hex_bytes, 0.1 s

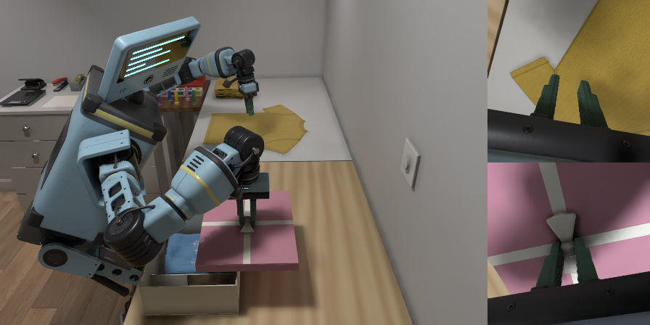R -17 627 812, 0 100 0, -100 0 2, 17. L -1 641 1533, 9 99 -8, -27 10 96, 26. Base. Camera 1581, -2 50 87, 100 4 0

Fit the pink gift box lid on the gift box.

8088237FC800800800FFF800800800800800800C38800800800
